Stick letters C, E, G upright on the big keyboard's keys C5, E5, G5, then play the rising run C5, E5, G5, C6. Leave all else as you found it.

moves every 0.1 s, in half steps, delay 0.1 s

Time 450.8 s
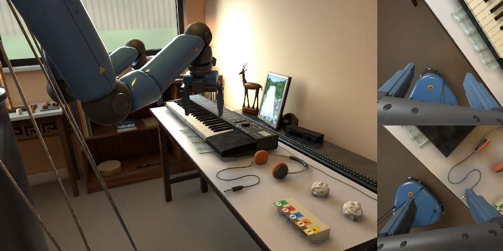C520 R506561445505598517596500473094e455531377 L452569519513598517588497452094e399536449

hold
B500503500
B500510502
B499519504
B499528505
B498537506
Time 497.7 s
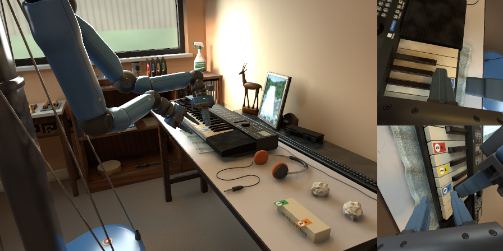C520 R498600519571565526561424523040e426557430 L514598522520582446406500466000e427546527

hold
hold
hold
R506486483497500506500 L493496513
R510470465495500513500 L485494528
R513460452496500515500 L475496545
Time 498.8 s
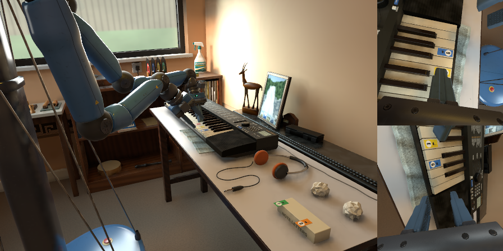C520 R502588505559578522573437527040e427558424 L506598536520582446406501466000e422547533

R518454444492502517540 L490522517
R515458450494500517540 L498532504
R512468460495500513540 L500522502
R507478473495502509530 L500504500
R503488488 L500484500
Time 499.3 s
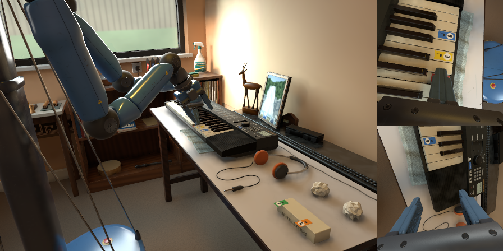C520 R507575489545588517582452531079e432557425 L502604543520582446406500466000e422546535

L502468496
R500500500500500500500 L508470479
L514482460
L517496450
L517510452
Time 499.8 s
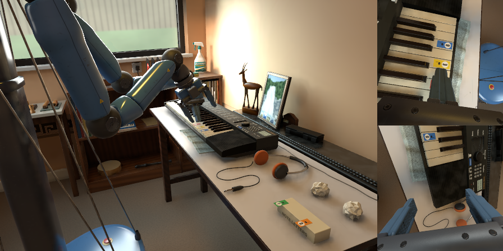C520 R507574488543589515583454531094e433557426 L504599539520582446406500466000e422547532

L511526471
L503534492
L500522502
L500504502
L500482500
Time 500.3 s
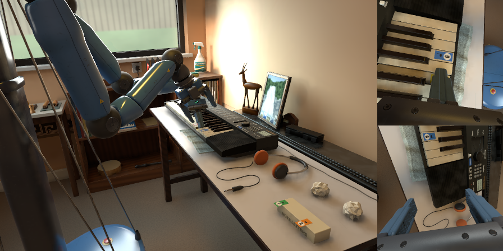C520 R507574488543589515583454531094e433557426 L506604532520582446406500466000e422547530

L500468496
L508470479
L514482460
L517496452
L517510454
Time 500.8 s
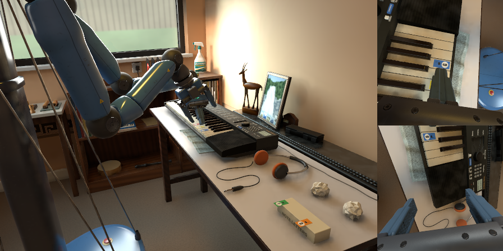C520 R507574488543589515583454531094e433557426 L508599528520582446406500466000e422548528

L511526471
L503534490
L498522500
L498504502
L500484502
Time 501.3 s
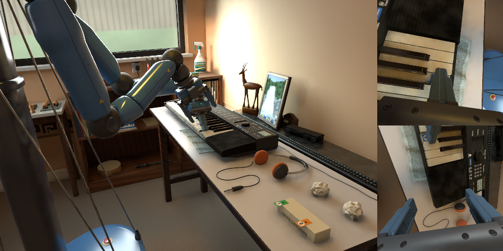C520 R507574488543589515583454531094e433557426 L510604521520582446406500466000e423548526

L502468496
L511468469496500498500
L520480441494500499500
L525496431492500497500
L525510433492500497500
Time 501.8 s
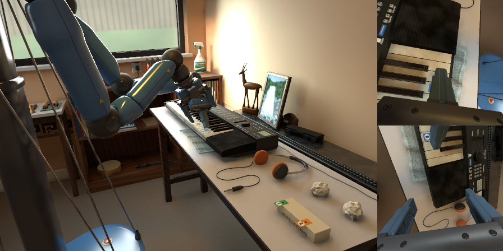C520 R507574488543589515583454531094e433557426 L512599515520580444406500466000e424548524

L516524460494500499500
L505530487
L500520500
hold
L500484502
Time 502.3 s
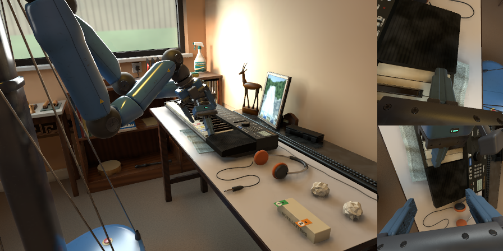C520 R507574488543589515583454531094e433557426 L515604506521578441406500466000e426547522

L500470500
L498478500
hold
L500498500
hold
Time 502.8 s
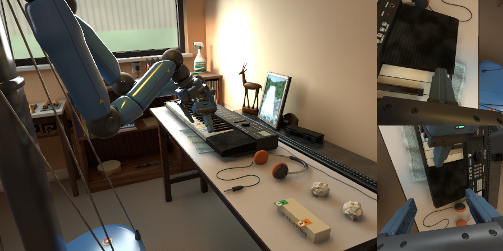C520 R507574488543589515583454531094e433557426 L515600506522578441406500466000e425548522

hold
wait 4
L500474500
L497448506500500500540
L483440528500500500540
L469442550500500500540
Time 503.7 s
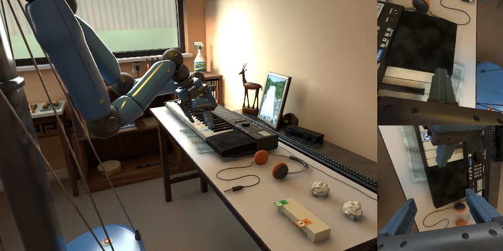C520 R507574488543589515583454531094e433557426 L515594506522578441406500466000e425548522

L463444562500500500540
L461448565500500500540
L463450562500500500540
L466454558500502500540
L473464547500502502540
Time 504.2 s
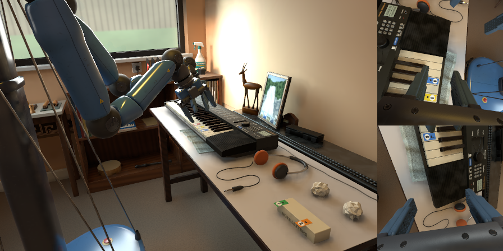C520 R507574488543589515583454531094e433557426 L506579522522578441406501465051e420549527

L481476532500500502529
L490488515
L496496504
hold
hold
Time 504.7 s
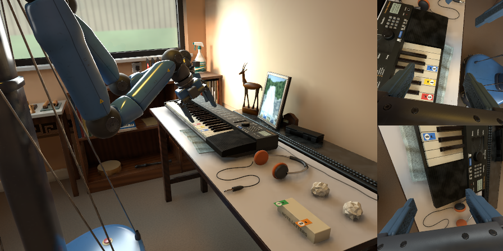C520 R507574488543589515583454531094e433557426 L501574530522578441406500466094e420549530

hold
hold
hold
hold
hold
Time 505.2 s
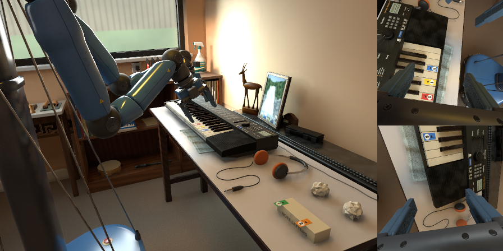C520 R507574488543589515583454531094e433557426 L501574530521578441406500466094e420549530

hold
hold
hold
hold
hold
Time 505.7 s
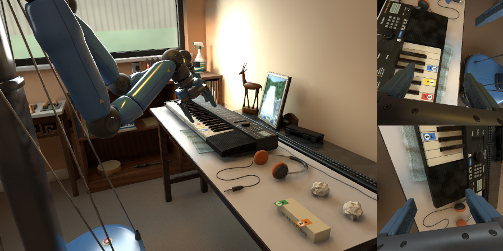C520 R507574488543589515583454531094e433557426 L501574530521578441406500466094e420549530

done
